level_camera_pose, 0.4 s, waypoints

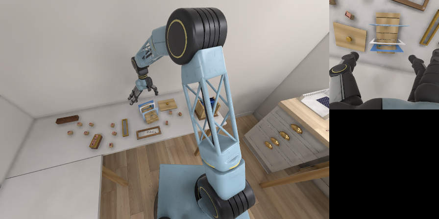R -138 648 650, 1 100 -1, -89 0 -45, 142, tips 0 -84 176, 30 124 157, 0 82 178, -30 122 159. Camera 825, 0 78 63, 100 0 0
R465662413501600499411500455142t500500500i500500500m500500500r500500500

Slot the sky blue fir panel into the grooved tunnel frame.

R462671413500600500411500454142r500504496
